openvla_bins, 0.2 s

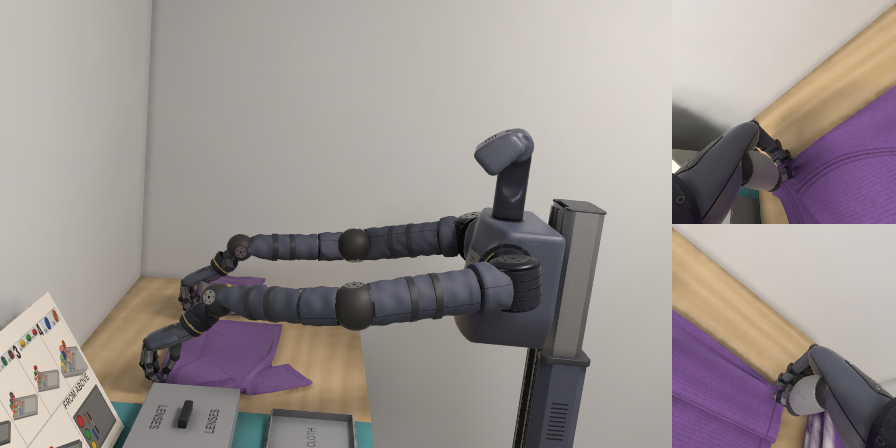R -393 238 2087, -16 97 20, -99 -16 -4, 0, tips 15 37 125, 21 53 126, 3 51 126, -12 47 122, -28 49 109. L -386 329 1670, -17 96 20, 98 16 6, 0, tips 15 -37 125, 22 -52 126, 5 -52 126, -13 -47 122, -28 -49 109. Base. Camera 1536, 9 -97 -21

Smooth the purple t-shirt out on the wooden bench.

126 128 128 128 127 130 3 126 101 138 129 149 134 128 142 131 128 139 128 127 139 128 126 127 128 128 128 130 5 126 155 138 129 107 133 127 112 131 128 116 129 128 117 128 128 128 128
